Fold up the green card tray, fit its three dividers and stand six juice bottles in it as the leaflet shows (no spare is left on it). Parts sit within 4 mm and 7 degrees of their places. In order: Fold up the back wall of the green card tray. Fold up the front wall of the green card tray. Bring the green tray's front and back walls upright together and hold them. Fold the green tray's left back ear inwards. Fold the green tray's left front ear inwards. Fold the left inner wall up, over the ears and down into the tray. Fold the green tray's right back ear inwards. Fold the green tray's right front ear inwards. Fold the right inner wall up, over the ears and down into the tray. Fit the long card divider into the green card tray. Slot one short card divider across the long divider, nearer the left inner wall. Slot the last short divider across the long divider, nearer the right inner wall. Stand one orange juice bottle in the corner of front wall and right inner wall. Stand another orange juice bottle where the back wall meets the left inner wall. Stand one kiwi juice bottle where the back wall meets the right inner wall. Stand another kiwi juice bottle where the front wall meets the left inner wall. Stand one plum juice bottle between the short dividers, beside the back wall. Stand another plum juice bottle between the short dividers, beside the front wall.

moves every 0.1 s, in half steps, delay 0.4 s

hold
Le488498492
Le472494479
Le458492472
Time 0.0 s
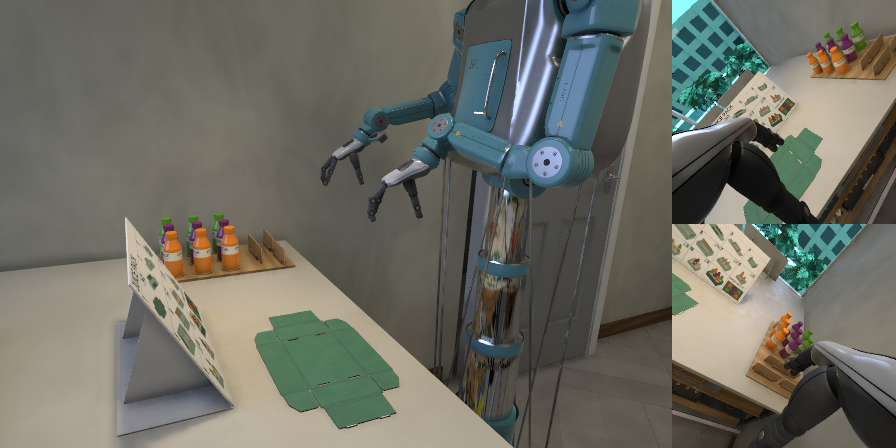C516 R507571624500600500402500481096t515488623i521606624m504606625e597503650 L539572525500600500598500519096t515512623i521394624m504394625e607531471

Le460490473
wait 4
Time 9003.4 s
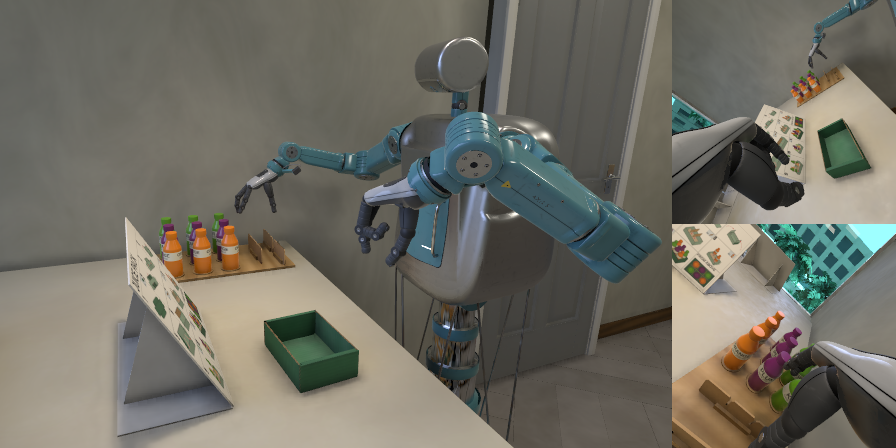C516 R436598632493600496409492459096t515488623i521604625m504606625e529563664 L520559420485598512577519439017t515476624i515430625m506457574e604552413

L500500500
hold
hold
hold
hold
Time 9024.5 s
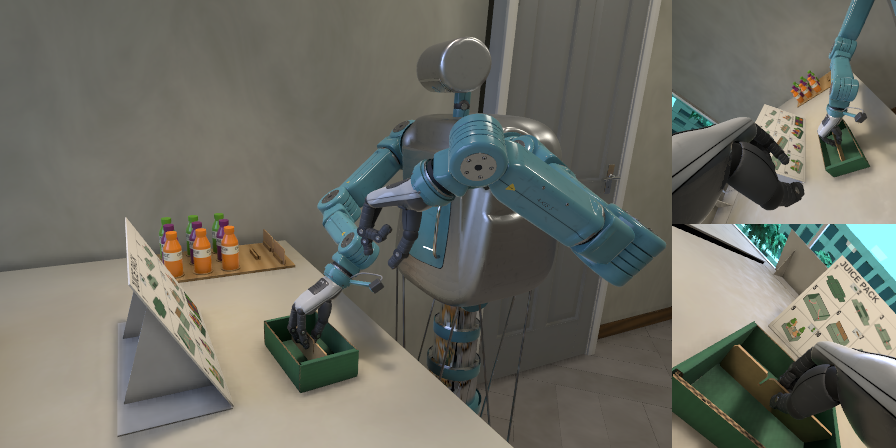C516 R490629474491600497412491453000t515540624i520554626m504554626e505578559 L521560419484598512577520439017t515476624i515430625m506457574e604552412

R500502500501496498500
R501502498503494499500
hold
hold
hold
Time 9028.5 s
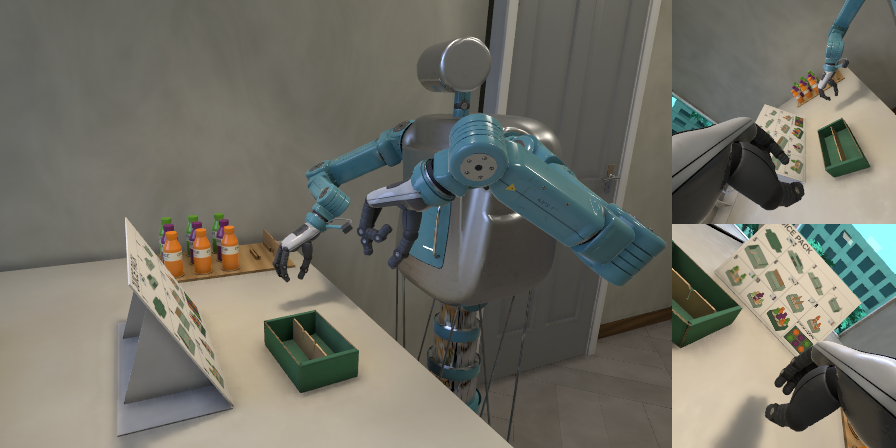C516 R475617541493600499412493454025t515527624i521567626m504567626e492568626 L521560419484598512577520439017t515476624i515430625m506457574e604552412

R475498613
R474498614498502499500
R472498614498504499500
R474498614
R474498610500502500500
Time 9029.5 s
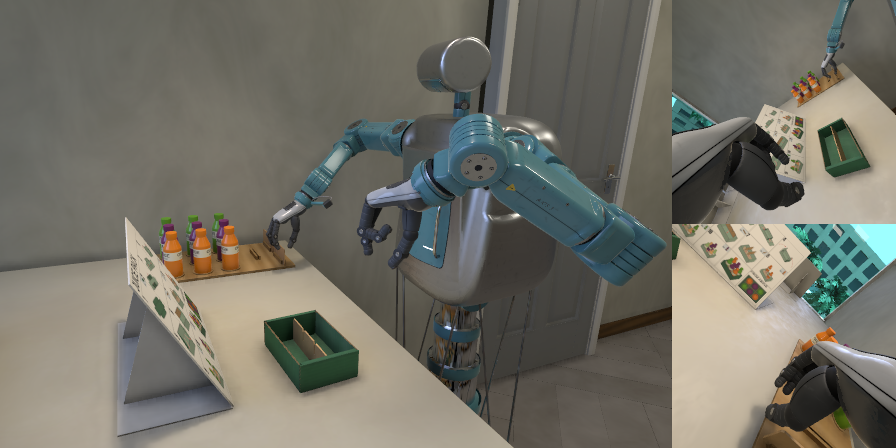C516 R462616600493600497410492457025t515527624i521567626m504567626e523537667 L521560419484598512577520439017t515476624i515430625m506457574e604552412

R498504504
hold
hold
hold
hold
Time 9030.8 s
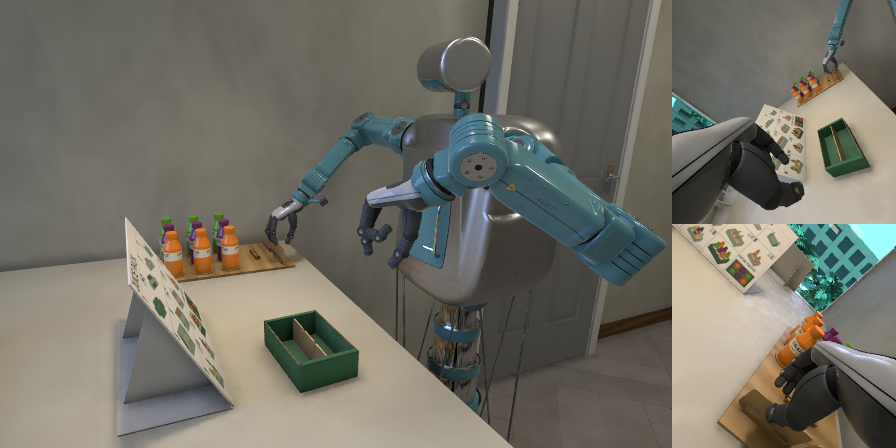C516 R459619614493600497409492459023t515528625i522566626m504566626e527533668 L521560419484598512577520439017t515476624i515430625m506457574e604552412

Rt500505500i500495500m500495500
Rt500505500m500495500
Rt500502499i499496498m500500499
Rt501506498i499494498m500500499
Rt501510496i499492497m500499498
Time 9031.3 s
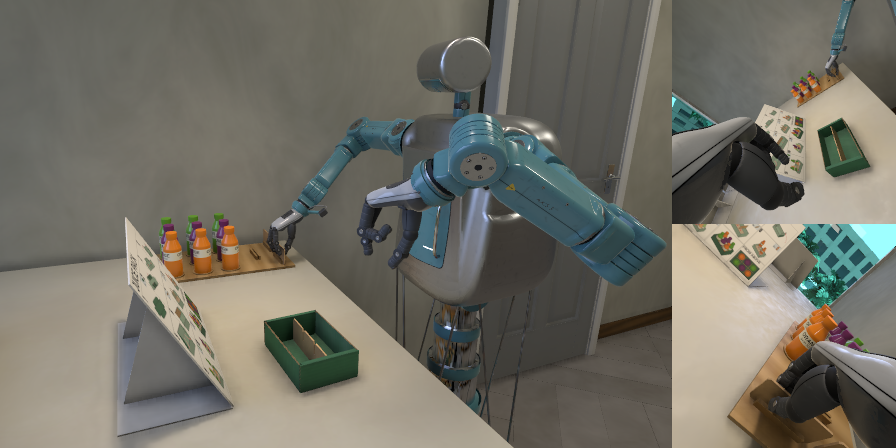C516 R458627614493600497409492459003t515537625i522554626m504556625e524537667 L521560419485598512577520439017t515476624i515430625m506457574e604552412

Rt501511496i499492497m500498499
Rt501511496i499491497m500497499
R500490500
R501474498
R503466490500496500500
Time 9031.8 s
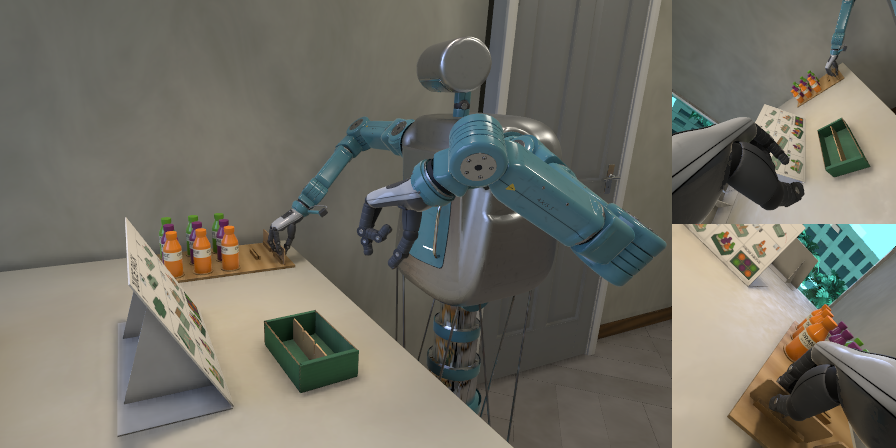C516 R458627614493600497409492459000t515538625i521552626m504554625e524537667 L521560419484598512577520439017t515476624i515430625m506457574e604552412

R506470474500492500500
R513480451500484500500
R522486424500474500500
R527488406500468500500
R530486396500466500500
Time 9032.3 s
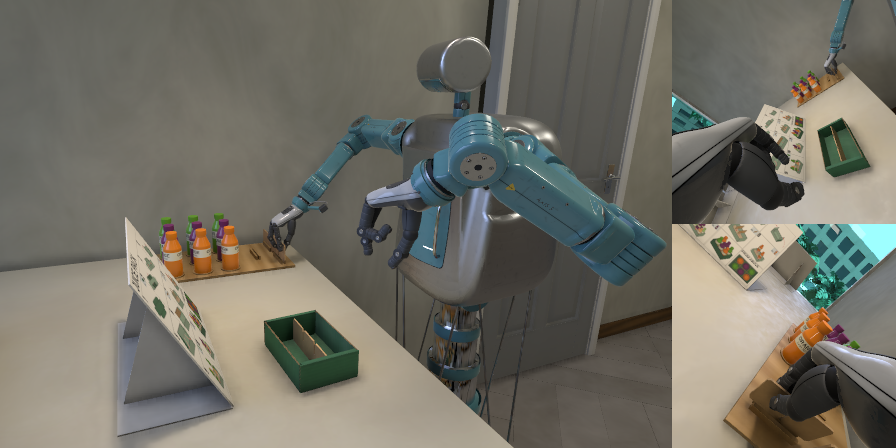C516 R459623613492600497410492458000t515539624i521551626m504553625e525535668 L521560419484598512577520439017t515476624i515430625m506457574e604552412

R531486393500466500500
R532486391498464499500
R532486391498464499500e449536463
R530484392500464500500
R530484392500464500500
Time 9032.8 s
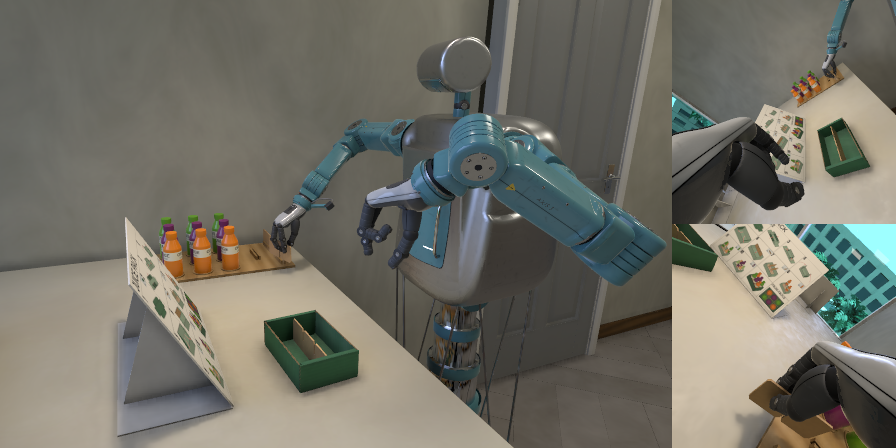C516 R464618593493600495422492439000t515538624i521551626m504553625e521539665 L521560419485598512577520439017t515476624i515430625m506457574e604552412

R533488394498464499500
R531486393498464499500
R531486393500466500500
R531486393500466500500
R531486393500464500500e444516411
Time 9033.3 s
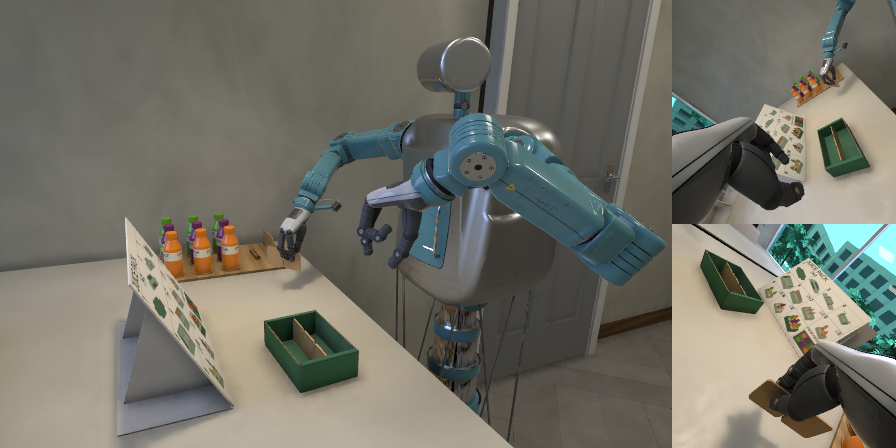C516 R472615565495600494445492417000t514538624i521551626m504553625e507549655 L521560419485598512577520439017t515476624i515430625m506457574e604552412

R530486392500464500500e447510404
R530490392499464502500e455508399
R531496393498466499500
R531498393498466499500
R531500393498464499500
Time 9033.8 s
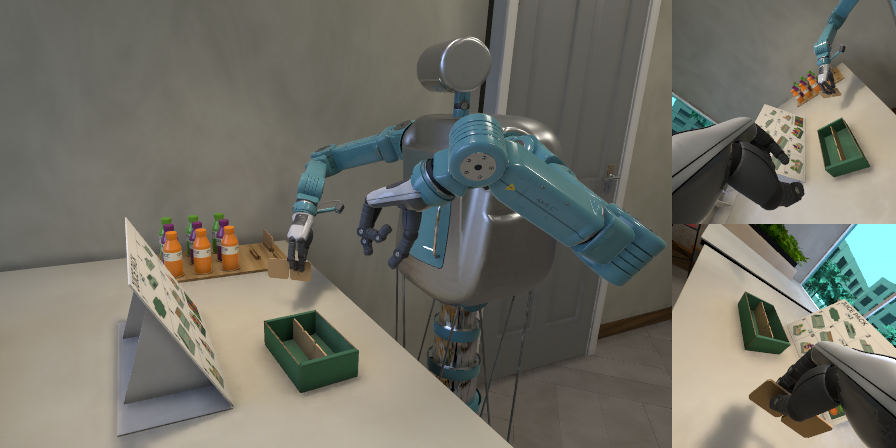C516 R481611536498600492475492404000t514539624i521551626m504553625e492557635 L521560419485598512577520439017t515476624i515430625m506457574e604552412

R531500393499464502500
R531500393499466502500
R531500393500466500500
R531500393498466499500
R531500395497466501500
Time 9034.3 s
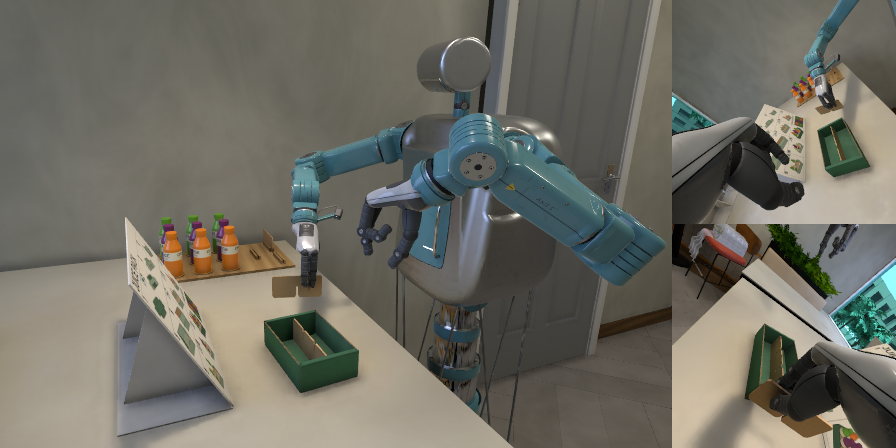C516 R489610508501600492507492401000t514539624i521551626m504553625e483559607 L521560419485598512577520439017t515476624i515430625m506457574e604552412

R525502410497470501500
R518502433499478502500
R511502461499488502500
R504500482
hold
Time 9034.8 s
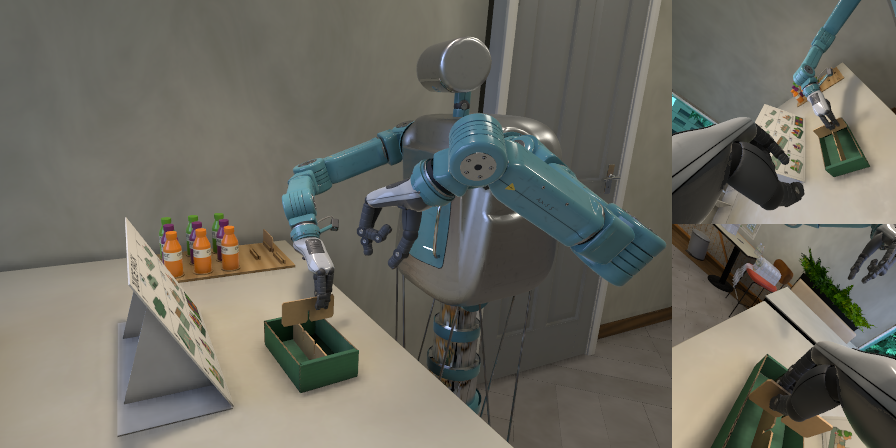C516 R497610480504600493538492408000t514539624i521551626m504553625e486560576 L521560419485598512577520439017t515476624i515430625m506457574e604552412

R499500502500500500500
R499500502e497492501
hold
hold
R500504500498506499500
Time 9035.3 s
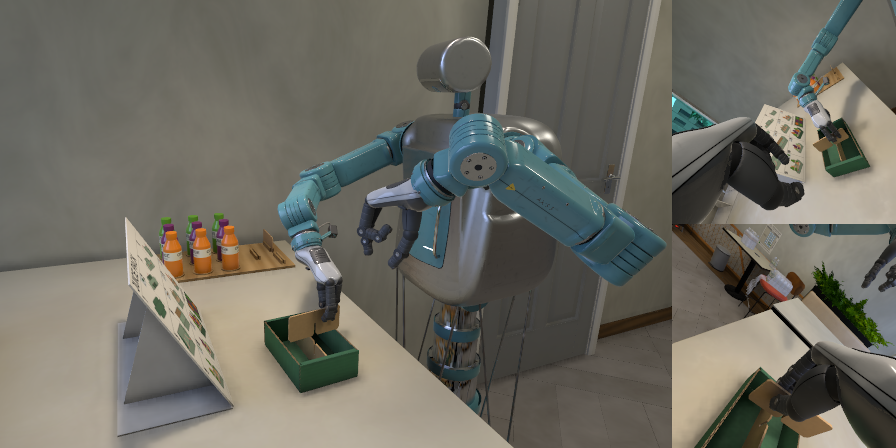C516 R500610470504600493547492412000t514539624i521551626m504554625e491560564 L521560419485598512577520439017t515476624i515430625m506457574e604552412

R502506501498512499500t503511496i499493497m500496498
R501510503497514496500
R501512503497512496500
R500520500
R500526500500502500500
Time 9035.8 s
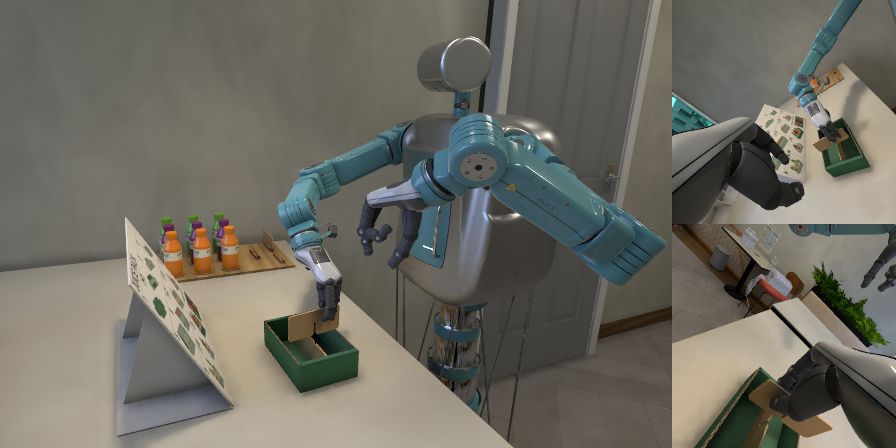C516 R500610470504600493547492412000t514539624i521551626m504554625e491560564 L521560419484598512577520439017t515476624i515430625m506457574e604552412

R500536500
R500542500
R500548500
R500548500
R500542500
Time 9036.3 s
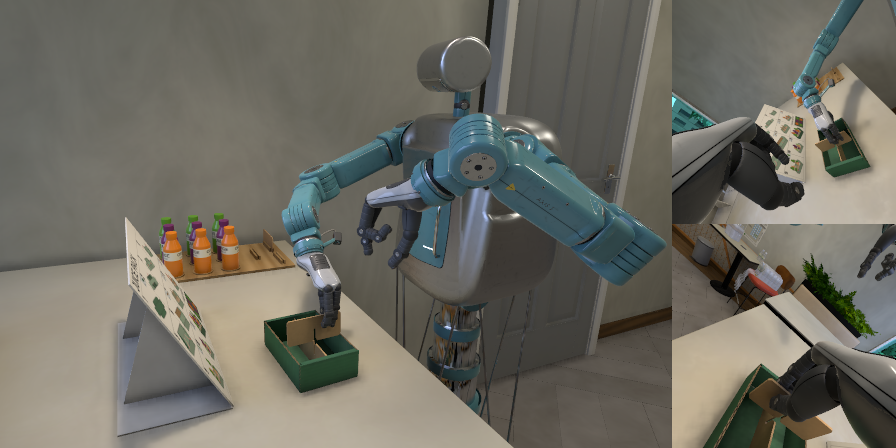C516 R500615470505599491539489408000t515539624i521551626m504553625e491562566 L521560419485598512577520439017t515476624i515430625m506457574e604552412

R500532500
R500518500
Rt502510497
hold
hold
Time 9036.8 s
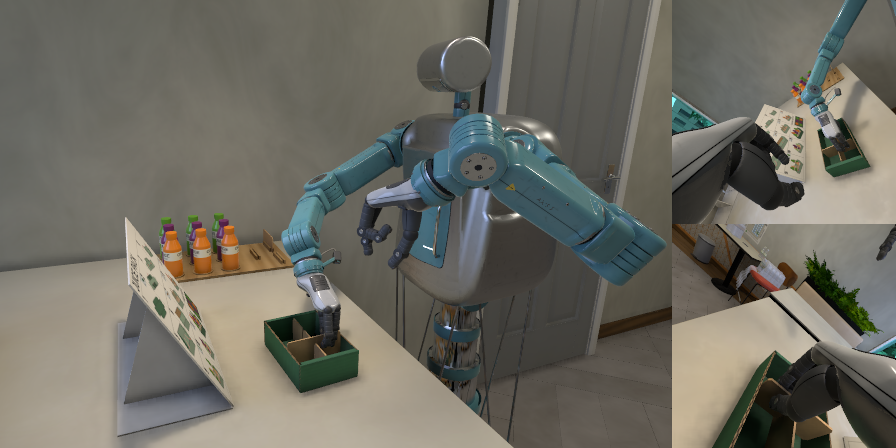C516 R500627470505599491539489408000t515539624i521551626m504553625e495569565 L521560419485598512577520439017t515476624i515430625m506457574e604552412

Rt501505499i500496499m500498499
Rt500501500i500501500m500501500
Rt500499500
Rt500499500i500504501m500502500
Rt500499499i500504500m500502500
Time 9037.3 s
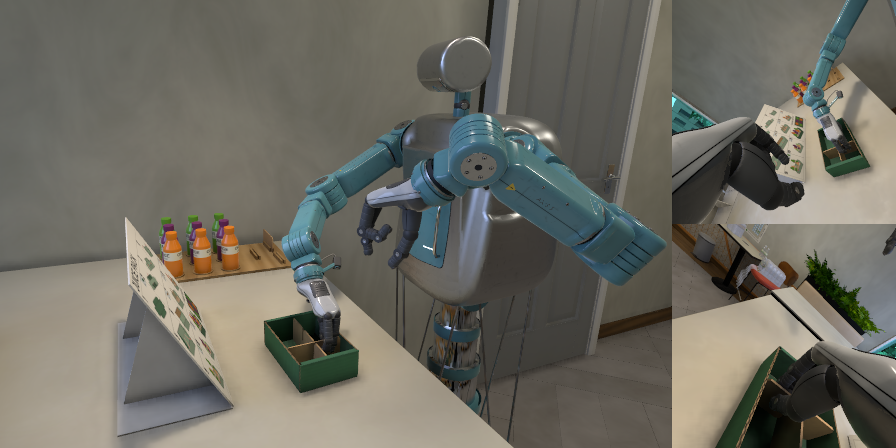C516 R500629470505599491539489408000t515538624i521551626m504553624e496570565 L521560419484598512577520439017t515476624i515430625m506457574e604552412

Rt501498499i500507501m500503500
Rt501495499i500511499m500505500
Rt501495500
Rt500498501i500507499
Ri500502500m500502501
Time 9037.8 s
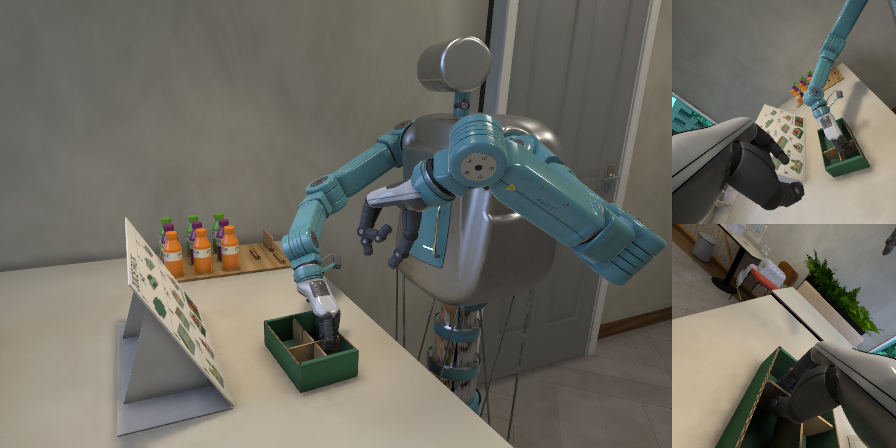C516 R500629470505599491539489408003t514536624i521552626m504555625e496570565 L521560419485598512577520439017t515476624i515430625m506457574e604552412

Ri500499500
Rt500501500
hold
hold
R500478500t500496500i500505500m500505500
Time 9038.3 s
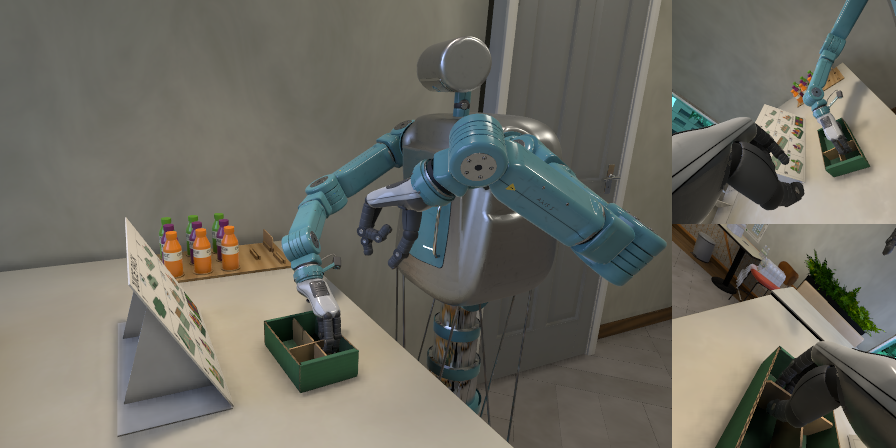C516 R500629470505599491539489408014t515532625i521561626m504561625e496570565 L521560419484598512577520439017t515476624i515430625m506457574e604552412

R499456502t500494500i500506500m500506500e480474508
R496450507
R493460519500502500500
R485476544500510500500
R478490570500520500500
R471498593501526498500
R468498605501528498500e472490614
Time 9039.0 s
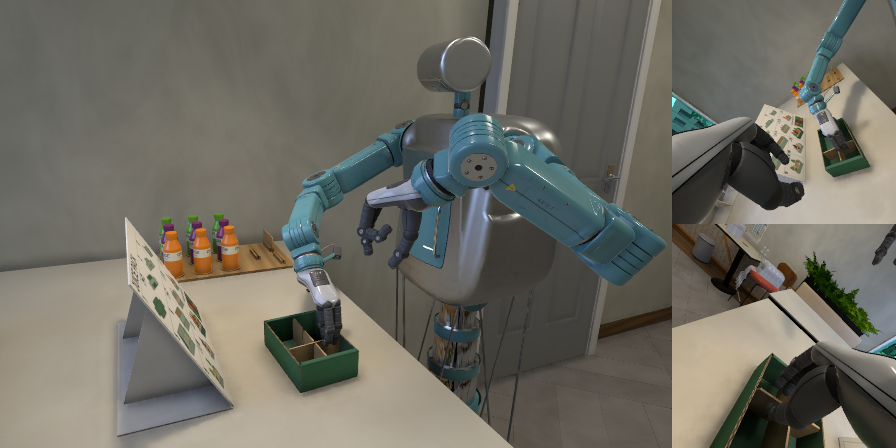C516 R500622471505599491539489408023t515528625i521566625m504566625e493566566 L521560419484598512577520439017t515476624i515430625m506457574e604552412

R465498610501528498500e481488618
R465498610503528499500
R466500613503528499500
R466500613500528500500
R465500610500528500500
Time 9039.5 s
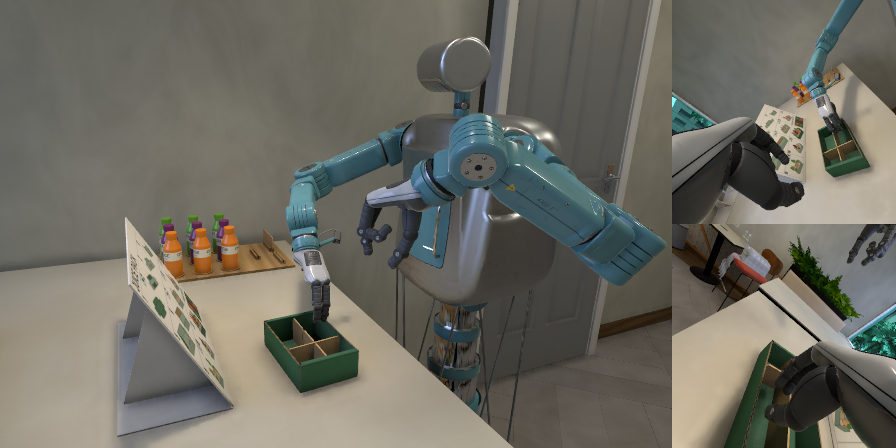C516 R494618490503599490522489403025t515527625i521566625m504567625e485564588 L521560419484598512576520439017t515476624i515430625m506457574e604552412

R465498610503528499500
R465500610503528499500
R465500610503528499500
R465498610500528500500e544466591
R464498612500528500500
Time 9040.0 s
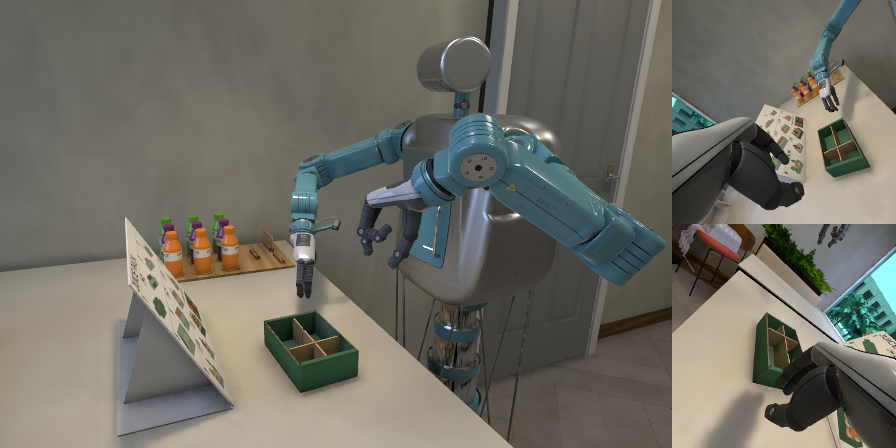C516 R485618519500599489496489401025t515527625i521566625m504567625e487562619 L521560419484598512576520439017t515476624i515430625m506457574e604552412

R464498612502528501500
R465500610503528499500
R465500610501528498500
R464500612500528500500
R464498612502528501500
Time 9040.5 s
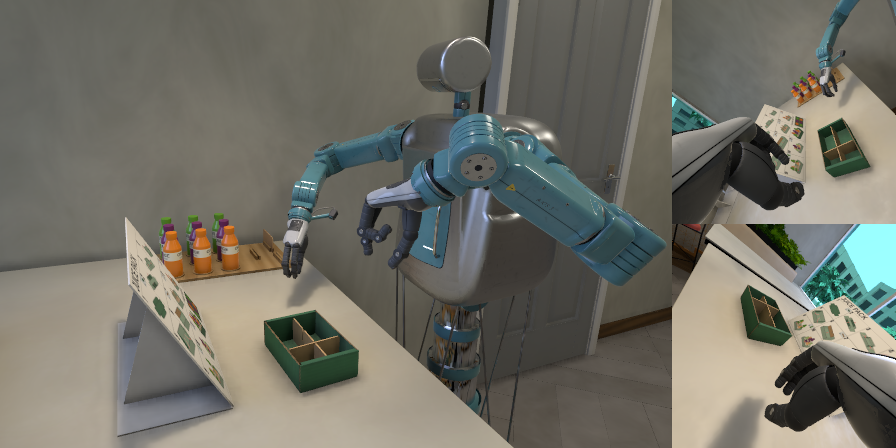C516 R475617548498599490471490405025t515527625i521566625m504567625e498555644 L521560419484598512576520439017t515476624i515430625m506457574e604552412

R465498610503528499500
R463498609501528498500
R464500612500528500500
R464500612502528501500
R465500610502530501500
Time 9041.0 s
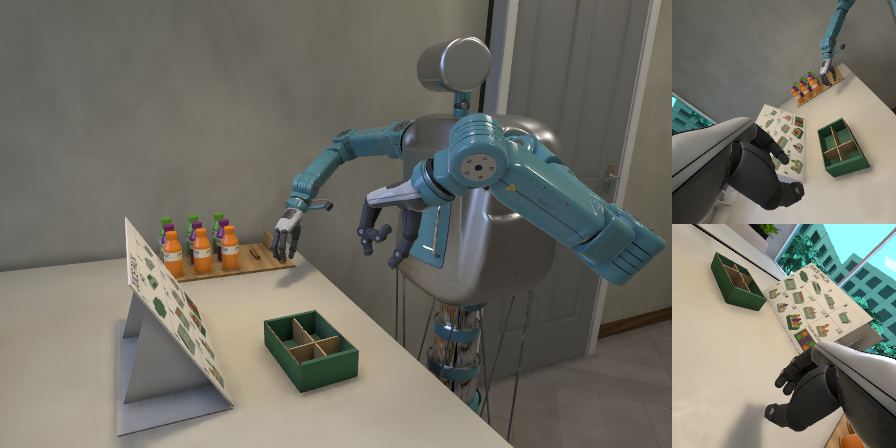C516 R466617578496600492448491415025t515527625i521566625m504567625e513544661 L521560419484598512577520439017t515476624i515430625m506457574e604552412

R465498610502532501500
R464498612500534500500
R464498612501530498500
R465500610503524499500
R468500600502520501500e513502506
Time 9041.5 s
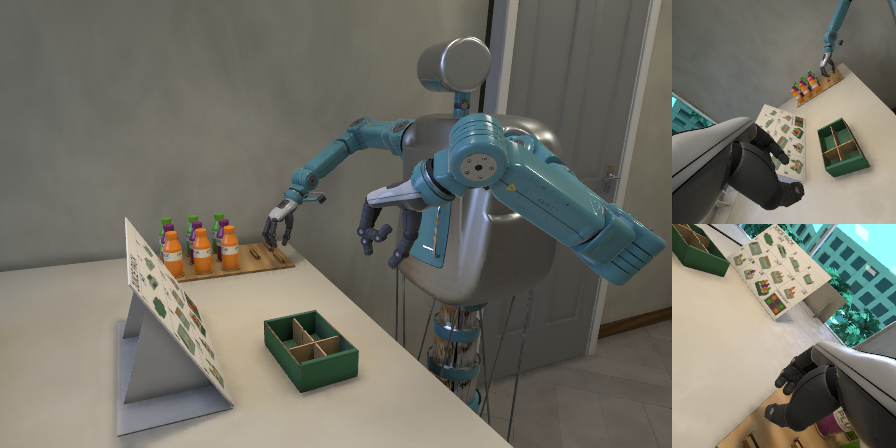C516 R457617607494600494427491432025t515527625i521566625m504567625e524536667 L521560419484598512577520439017t515476624i515430625m506457574e604552412

R473500585500520500500
R479506559500516500500
R488514537502510501500
R494512517
hold
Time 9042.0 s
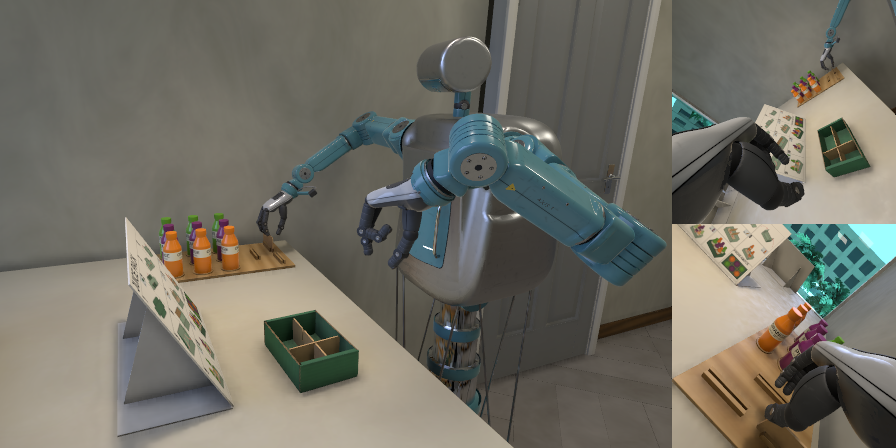C516 R448617635493600496413492452025t515527625i521566625m504567625e529532669 L521560419484598512577520439017t515476624i515430625m506457574e604552412

hold
hold
R500518500t500507500i500495500m500495500
R498536499
R498544499i500495500m500495500
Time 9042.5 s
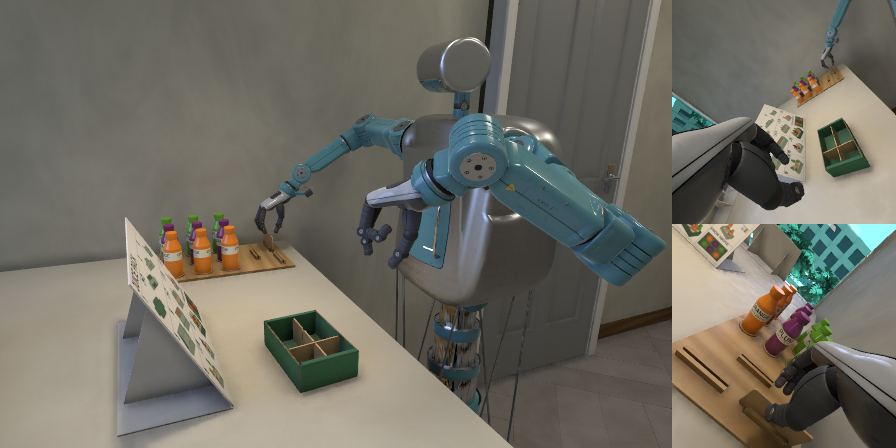C516 R445618644493600497409492459025t515527625i521566625m504567625e529534669 L521560419485598512577520439017t515476624i515430625m506457574e604552412

R499538502t500506500i500494500m500494500
R502522501t500505500i500495500m500495500
R500508500t500505500i500494500m500494500
Rt500505500i500494500m500494500
Rt500505500i500494500m500494500
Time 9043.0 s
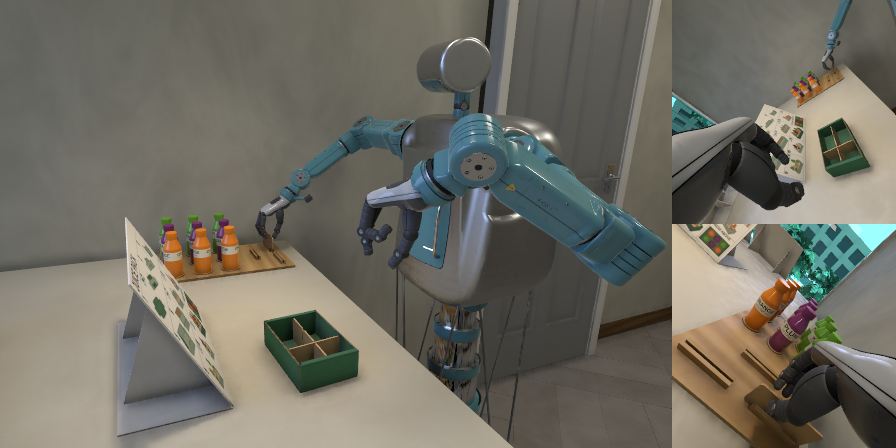C516 R445624644493600497409492459014t515533625i521562626m504562625e526536668 L521560419485598512577520439017t515476624i515430625m506457574e604552412

Rt500502499i500498499m500499499
Rt500506497i500497498m500499498
Rt501510496i499495497m500498498
Rt501511496i499494498
Ri499494498
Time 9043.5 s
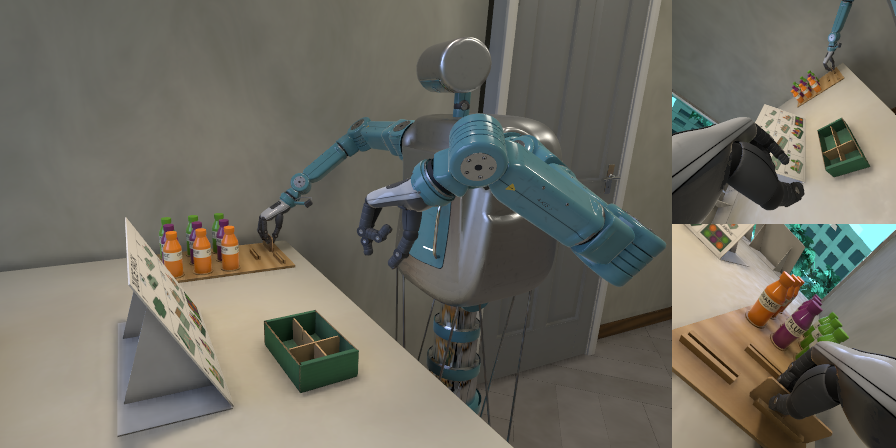C516 R445627644492600497409492459001t515539625i521554626m504554626e525537667 L521560419484598512577520439017t515476624i515430625m506457574e604552412

R500490500m501497499
R500472500
R504466491500498500500
R509472473500492500500
R515482447500484500500
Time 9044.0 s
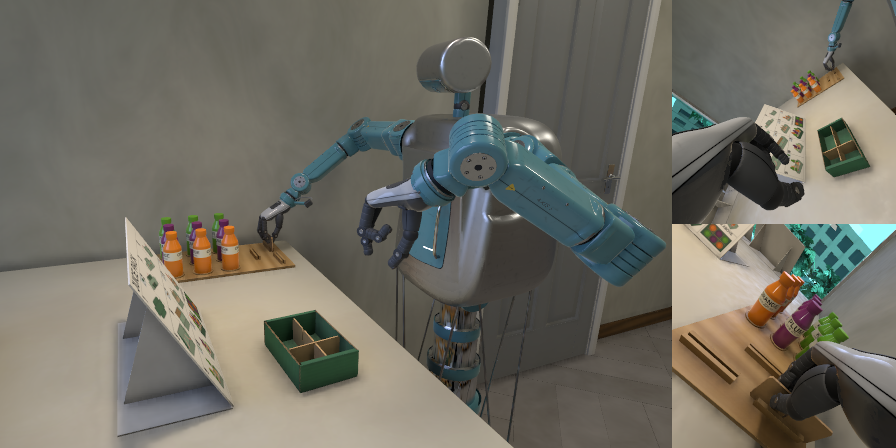C516 R445627644492600497409492459000t515540624i521554625m504554625e525537667 L521560419485598512577520439017t515476624i515430625m506457574e604552412

R524488420498476499500
R530490401498472499500
R532490391500468500500
R534490387500466500500
R534490387500466500500
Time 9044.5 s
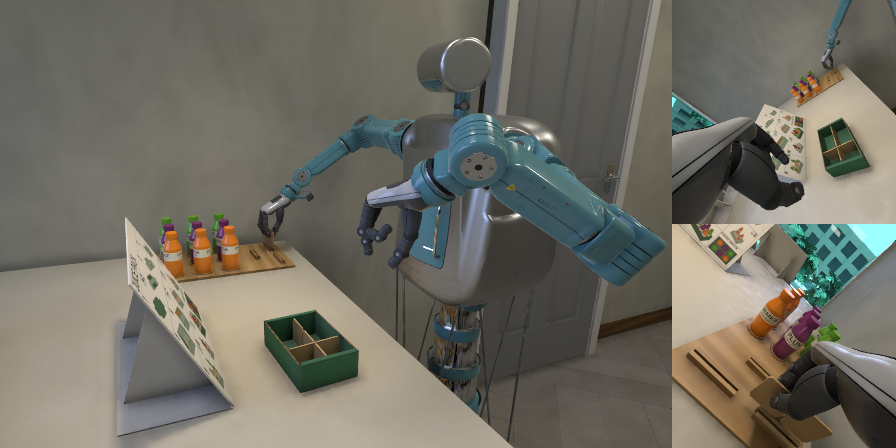C516 R446621638492600497412492453000t515540624i521554625m505554625e527534669 L521560419484598512577520439017t515476624i515430625m506457574e604552412

R534488387498468499500
R534488387498468499500
R534488387500468500500
R534490387500466500500
R532490386500466500500e449526468
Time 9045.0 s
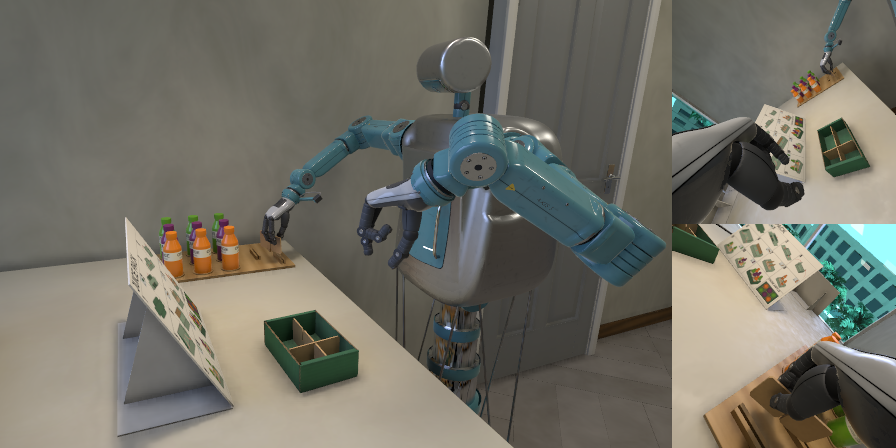C516 R454618614494600495426492433000t515540624i521554625m505554625e524536667 L521560419485598512577520439017t515476624i515430625m506457574e604552412

R531490388498468499500
R533488389500468500500
R536490388500466500500
R534488387500466500500
R533490389498468499500
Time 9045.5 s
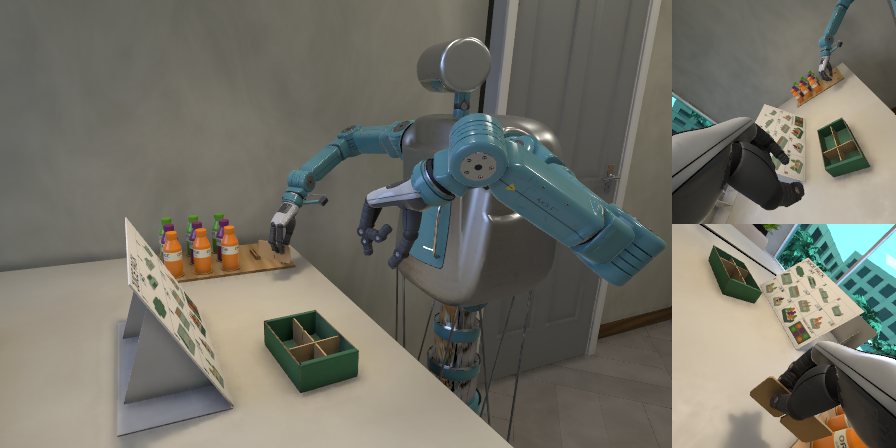C516 R464615581496600493452492413000t515540624i521554625m505554625e514543661 L521560419485598512577520439017t515476624i515430625m506457574e604552412

R533488389498468499500
R533488389500468500500
R533490389500466500500e446516403
R533492389500466500500
R533494389500466500500
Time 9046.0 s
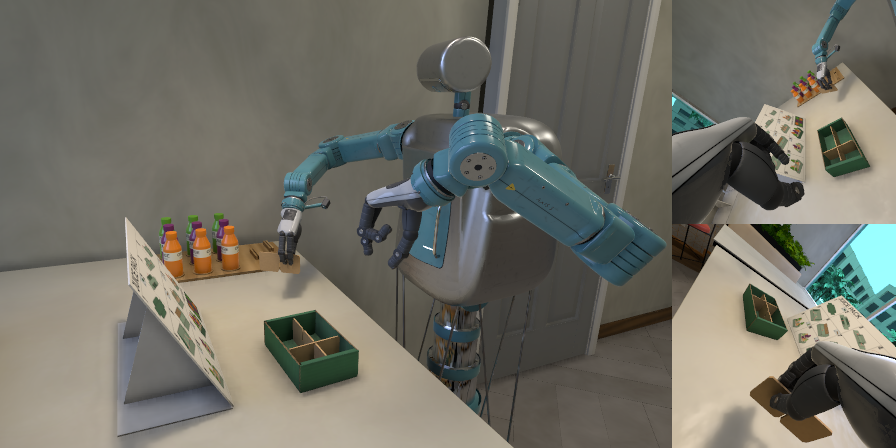C516 R472612552498600492480492402000t515540624i521554625m505554625e498551646 L521560419485598512577520439017t515476624i515430625m506457574e604552412

R534496387498468499500
R534498387497470501500
R533500389499468502500
R533502389500468500500e497504377
R532502391500468500500
